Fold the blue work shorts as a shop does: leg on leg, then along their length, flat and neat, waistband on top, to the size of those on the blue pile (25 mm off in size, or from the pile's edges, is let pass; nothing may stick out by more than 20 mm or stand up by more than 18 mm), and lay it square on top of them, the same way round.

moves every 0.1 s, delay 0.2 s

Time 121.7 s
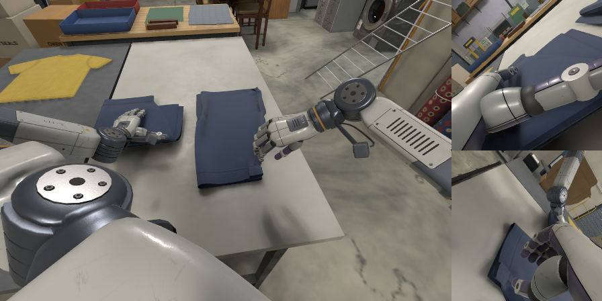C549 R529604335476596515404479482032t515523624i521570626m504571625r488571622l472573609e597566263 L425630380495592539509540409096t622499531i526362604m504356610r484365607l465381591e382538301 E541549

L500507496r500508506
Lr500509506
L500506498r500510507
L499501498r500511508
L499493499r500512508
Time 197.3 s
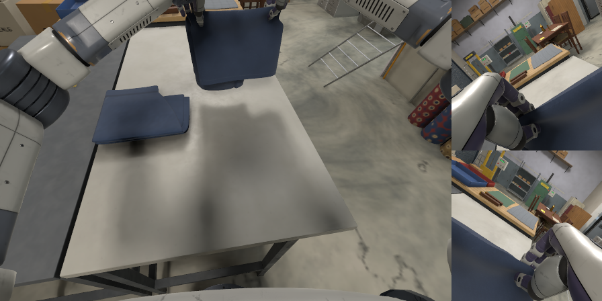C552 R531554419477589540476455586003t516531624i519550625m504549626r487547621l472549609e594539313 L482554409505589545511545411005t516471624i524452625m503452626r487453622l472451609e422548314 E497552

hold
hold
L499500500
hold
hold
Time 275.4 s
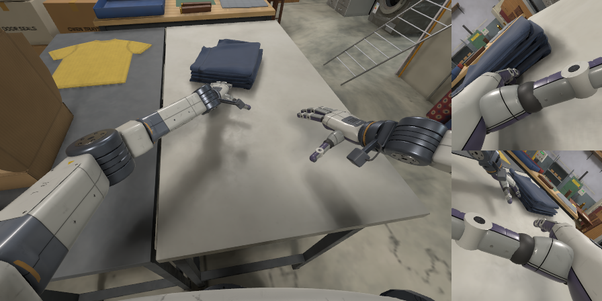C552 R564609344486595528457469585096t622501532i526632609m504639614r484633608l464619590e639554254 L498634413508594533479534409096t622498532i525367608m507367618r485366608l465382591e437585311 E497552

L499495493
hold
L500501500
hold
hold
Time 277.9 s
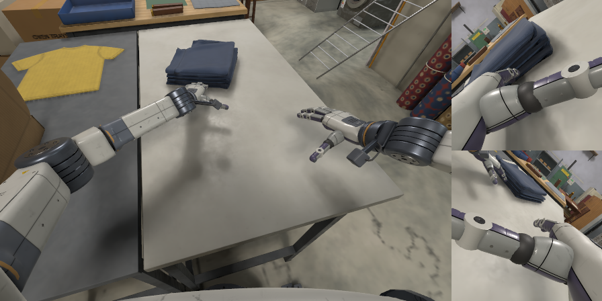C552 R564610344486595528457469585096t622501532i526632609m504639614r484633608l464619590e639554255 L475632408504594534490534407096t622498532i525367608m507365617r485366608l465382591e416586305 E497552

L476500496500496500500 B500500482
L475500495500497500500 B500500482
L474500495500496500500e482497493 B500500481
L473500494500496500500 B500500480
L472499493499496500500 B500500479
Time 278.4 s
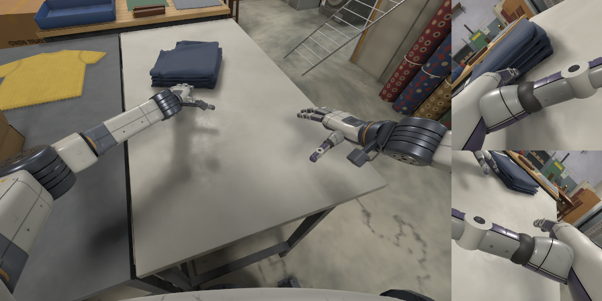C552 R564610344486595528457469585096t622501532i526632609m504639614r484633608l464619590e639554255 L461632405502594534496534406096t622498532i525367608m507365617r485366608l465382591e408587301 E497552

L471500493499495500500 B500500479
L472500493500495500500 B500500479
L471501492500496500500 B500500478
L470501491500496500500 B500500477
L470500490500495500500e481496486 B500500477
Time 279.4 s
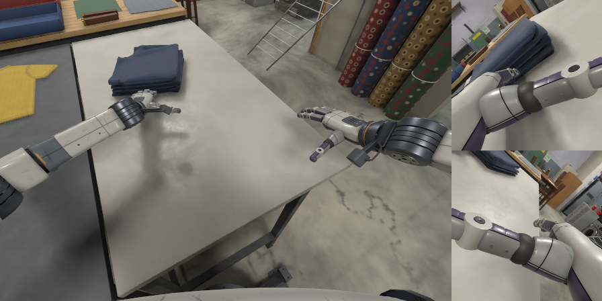C552 R564609344486595528457469585096t622501532i526632609m504639614r484633608l464619590e639554255 L430632396496594534513534407096t622498532i525367608m507365617r485366608l465382591e388585288 E497552

L469500486500495500500e483494484 B500500475
L469500486499495500500e484492485 B500500476
L469500485499495500500e484493483 B500500475
L470500484500494500500e485495482 B500500475
L470500483500494500500 B500500475
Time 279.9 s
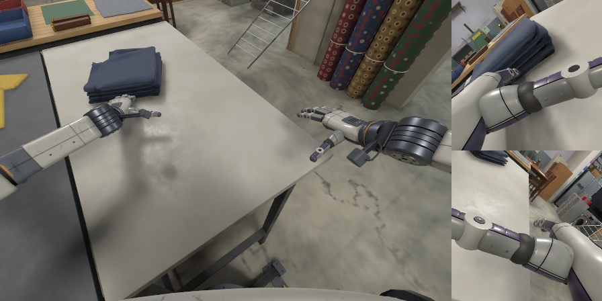C552 R564609344486595528457469585096t622501532i526632609m504639614r484633608l464619590e639554255 L413631388493594533521534408096t622498532i525367608m507365617r485366608l465382591e379583279 E497552

L470500482500495500500 B500500475
L471500482500495500500 B500500475
L470500482500495500500 B500500475
L471500481500495500500 B500500475
L472500480500495500500 B500500475
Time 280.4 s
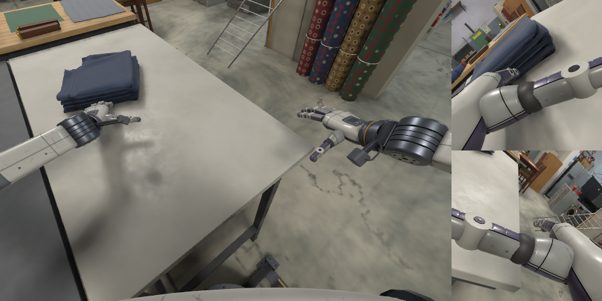C552 R564609344486595528457469585096t622501532i526632609m504639614r484633608l464619590e639554255 L397631379489594533530534411096t622498532i525367608m507365617r485366608l465382591e371580268 E497552

L473501480500495500500 B500500475
L473500480500495500500 B500500476
L473500480499495500500 B500500476
L474500479499495500500 B500500476
L476500479500495500500 B500500476
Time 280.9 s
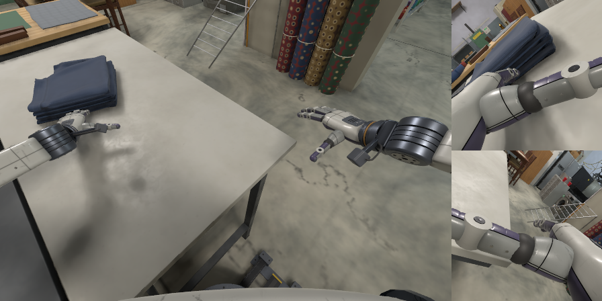C552 R564609344486595528457469585096t622501532i526632609m504639614r484633608l464619590e639554255 L382631368486594532538534414096t622498532i525367608m507365617r485366608l465382591e365575257 E497552

L476500479500495500500 B500500477
L477500480500495500500 B500500478
L477500480500495500500 B500500478
L478500479500496500500 B500500478
L480500479500496500500 B500500478
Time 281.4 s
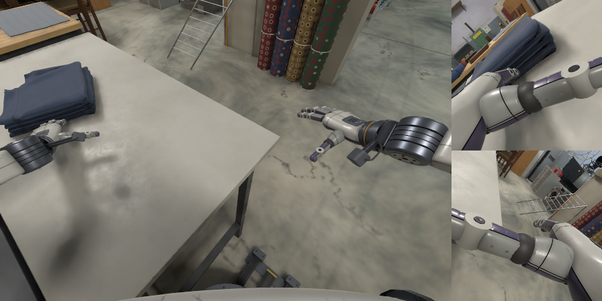C552 R564609344486595528457469585096t622501532i526632609m504639614r484633608l464619590e639554255 L369631357484594530546534418096t622498532i525367608m507365617r485366608l465382591e361569247 E497552

L481500480500496500500 B500500479
L481501480500495500500 B500500480
L481500480499496500500 B500500481
L483500480499496500500 B500500481
L484500481500496500500 B500500481
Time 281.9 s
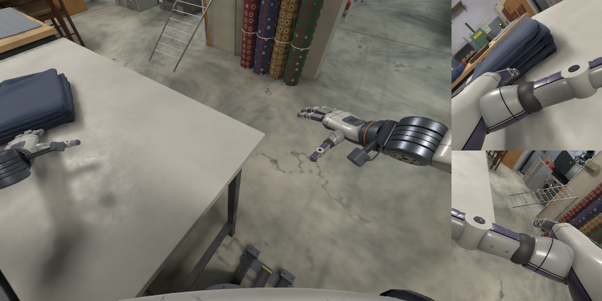C552 R564609344486595528457469585096t622501532i526632609m504639614r484633608l464619590e639554255 L358631346481594529553534422096t622498532i525367608m507365617r485366608l465382591e359563239 E497552

L485500481500496500500 B500500482
L485500482500497500500 B500500483
L486500483500497500500 B500500484
L487501483500497500500 B500500485
L488500484500497500500 B500500486
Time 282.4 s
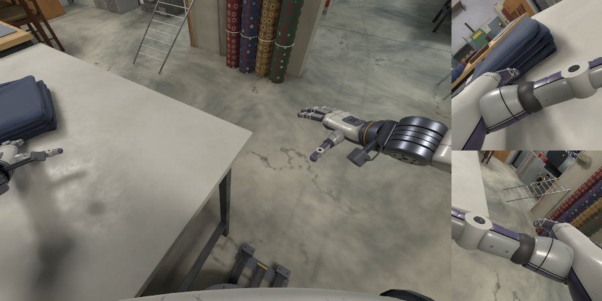C552 R564609344486595528457469585096t622501532i526632609m504639614r484633608l464619590e639554254 L350631337480594527557534426096t622498532i525367608m507365617r485366608l465382591e358556233 E497552

L488500485500497500500 B500500486
L490500486500497500500 B500500487
L491500486500497500500 B500500488
L491500487 B500500489
L492500489500498500500 B500500490
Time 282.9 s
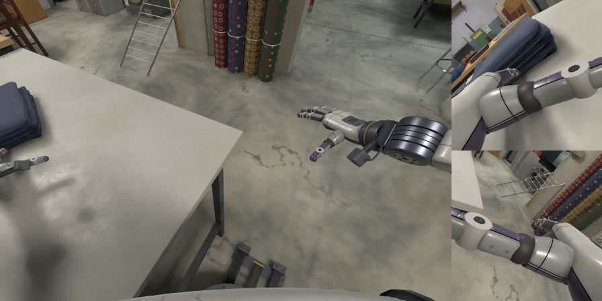C552 R564609344486595528457469585096t622501532i526632609m504639614r484633608l464619590e639554254 L344631328478594526561534429096t622498532i525367608m507365617r485366608l465382591e358550229 E497552

L493500490500498500500 B500500491
L494500490499498500500 B500500491
L494500491 B500500492
L495500492500499500500 B500500493
L496500493500498500500 B500500495
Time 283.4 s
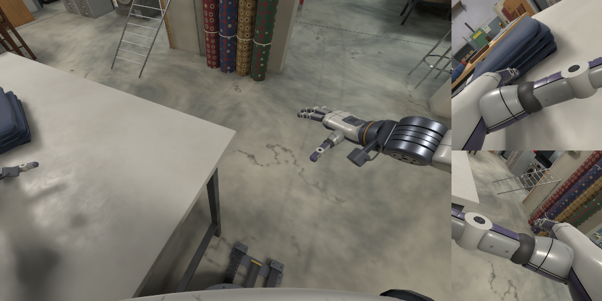C552 R564609344486595528457469585096t622501532i526632609m504639614r484633608l464619590e639554254 L340631322477594525564534431096t622498532i525367608m507365617r485366608l465382591e359546226 E497552

L496500495 B500500496
L497500496 B500500496
L498500497
L499500498 B500500498
hold
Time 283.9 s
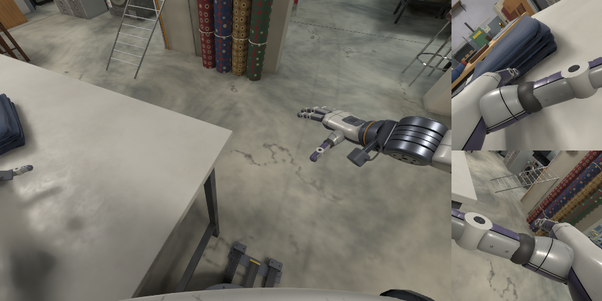C552 R564609344486595528457469585096t622501532i526632609m504639614r484633608l464619590e639554254 L338631319477594524565534432096t622498532i525367608m507365617r485366608l465382591e359544224 E497552

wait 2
E505498
E524493
E554485
E587476
E615468
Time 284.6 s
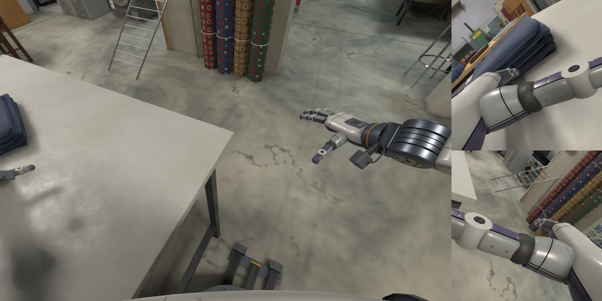C552 R567609342487595528459469586096t622501532i526632609m504639614r484633608l464619590e640554250 L340631323477594525564534431096t622498532i525367608m507365617r485366608l465382591e359544228 E499551

E633463
E637461
E627464
E603471
E568481
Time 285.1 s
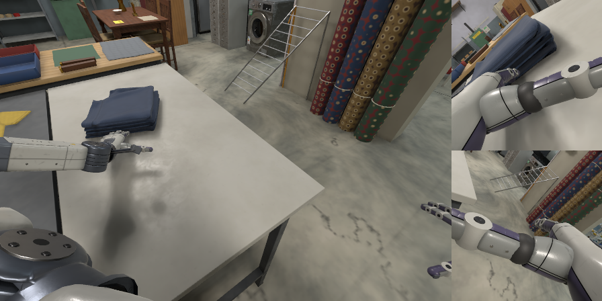C543 R614612293502595531507469595096t622501532i526632609m504639614r484633608l464619590e631557176 L407634388493594533521534408096t622498532i525367608m507365617r485366608l465382591e376547296 E528543

hold
hold
hold
hold
hold
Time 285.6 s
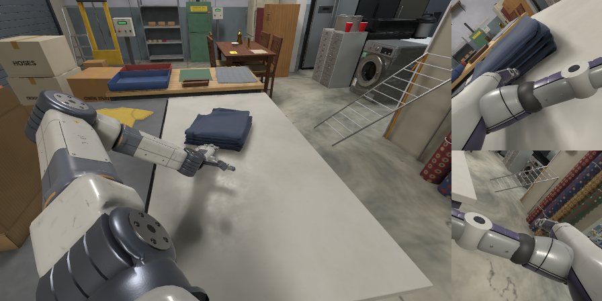C536 R630615236516595527547469582096t622501532i526632609m504639614r484633608l464619590e595560123 L485637412508594533479534408096t622498532i525367608m507365617r485366608l465382591e418549342 E554536

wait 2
L501502501
L501504503
L502507506
L503507508500499500500
L504505510
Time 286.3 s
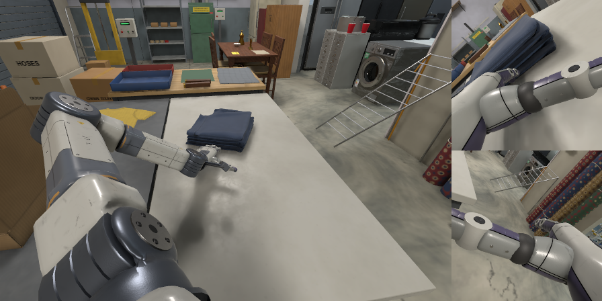C536 R630615235516595527548469582096t622501532i526632609m504639614r484633608l464619590e595560123 L487638412508594533478534408096t622498532i525367608m507365617r485366608l465382591e419550343 E554536

L504503511
L503501512
L502501512
L502502513
L502503514
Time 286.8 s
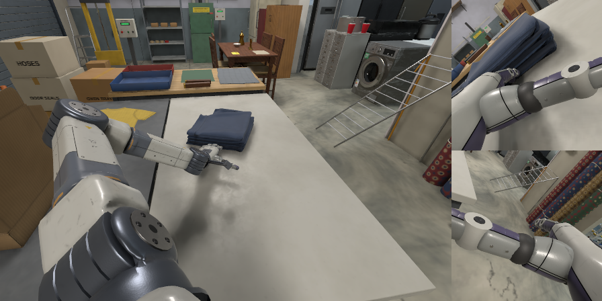C536 R630615235516595527548469582096t622501532i526632609m504639614r484633608l464619590e595560123 L488640418508594534479534408096t622498532i525367608m507365617r485366608l465382591e421555346 E554536

L503503514
L503502513
L502501513
L502502513
L503502513
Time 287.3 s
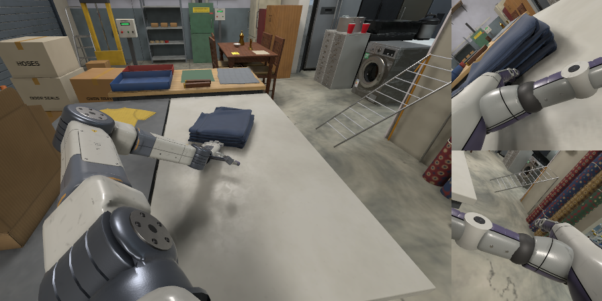C536 R630615235516595527548469582096t622501532i526632609m504639614r484633608l464619590e595560123 L490640425508594534479535409096t622498532i525367608m508364616r485366608l465382591e423558347 E554536

L503502513
L502502514
L502502513
L502502513
L503502513
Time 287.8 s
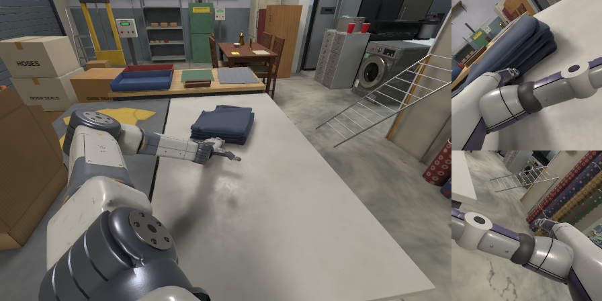C536 R630615235516595527548469582096t622501532i526632609m504639614r484633608l464619590e595560123 L491640431508594534479535409096t622498532i525367608m508364616r485366608l465382591e426561348 E554536

L503502513
L502502513
L502502513
L503502513
L503502513
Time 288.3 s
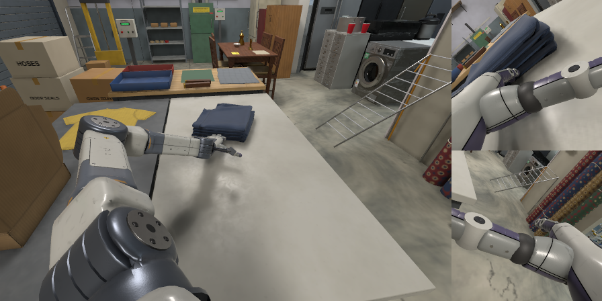C536 R630615235516595527548469582096t622501532i526632609m504639614r484633608l464619590e595560123 L492640438508594534479535409096t622498532i525367608m508364616r485366608l465382591e428565350 E554536

L503502513
L502502513
L502502513
L502502513500500500500
L503502513
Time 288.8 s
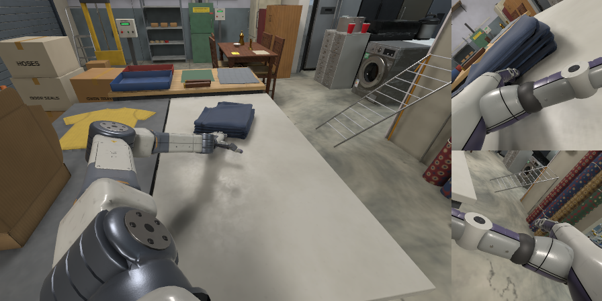C536 R630615235516595527548469582096t622501532i526632609m504639614r484633608l464619590e595560123 L494640444508594534479535409096t622498532i525367608m507364616r485366608l465382591e432569351 E554536

L503502513
L503502513
L503502513
L503502513
L503502513
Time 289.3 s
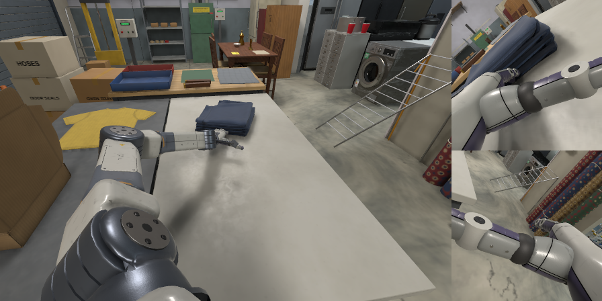C536 R630615235516595527548469582096t622501532i526632609m504639614r484633608l464619590e595560123 L495640450508593535479536409096t622498532i525367608m507365617r485366608l465382591e436573353 E554536

L502502513
L502502513
L502502513
L503503513
L503503512
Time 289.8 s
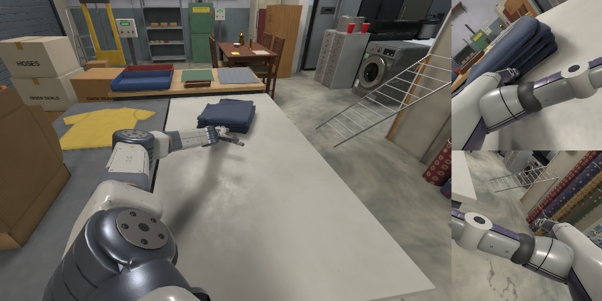C536 R630615235516595527548469582096t622501532i526632609m504639614r484633608l464619590e595560123 L496640458508593535479536409096t622498532i525367608m508365617r485366608l465382591e442576354 E554536

L503503512500500500500
L502502513
L503502513
L503502513
L503502512
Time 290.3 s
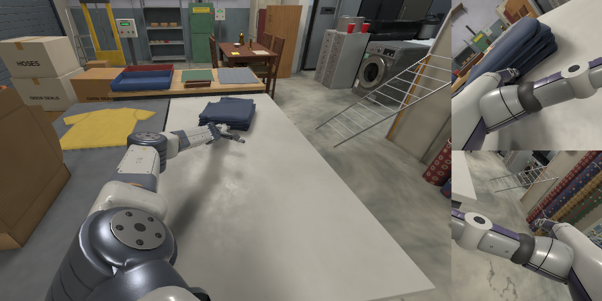C536 R630615235516595527548469582096t622501532i526632609m504639614r484633608l464619590e595560123 L498640464508593535479536409096t622498532i525367608m508365617r485366608l465382591e450579356 E554536

L502502512
L502502510
L502502507
L501502504
hold
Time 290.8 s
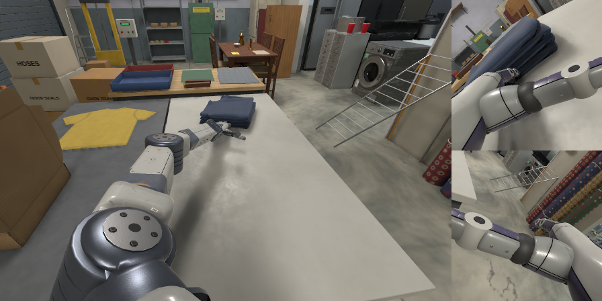C536 R630615235516595527548469582096t622501532i526632609m504639614r484633608l464619590e595560123 L499640470508593535479536409096t622498532i525367608m507365617r485366608l465382591e460581358 E554536

L500502500
hold
hold
L500502500
L501502501
L501502503500499500500
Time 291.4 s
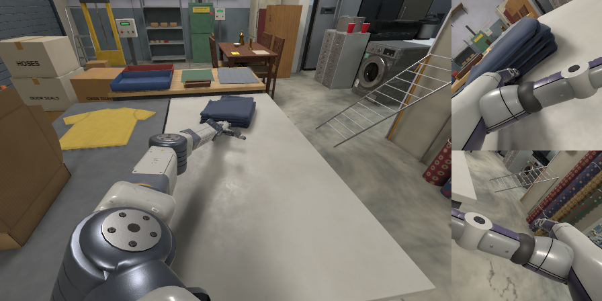C536 R630615235516595527548469582096t622501532i526632609m504639614r484633608l464619590e595560123 L499640471508593536479536409096t622498532i525367608m507364616r485366608l465382591e462581358 E554536

L501503504
L501503505
L501502505
L502502505499499500500
L502502504500499500500
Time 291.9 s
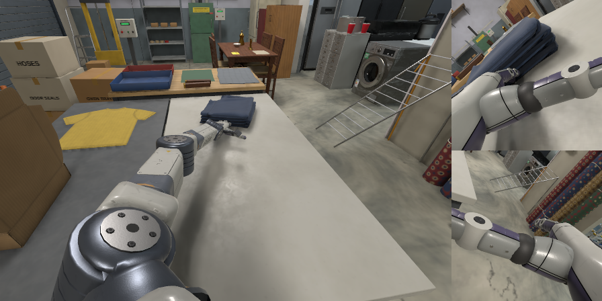C536 R630615235516595527548469582096t622501532i526632609m504639614r484633608l464619590e595560123 L500641473508593537480537409096t622498532i525367608m508364616r485366608l465382591e467582358 E554536

L501502503e521500499
L500502502e522499499
Le515499499
hold
L500502500
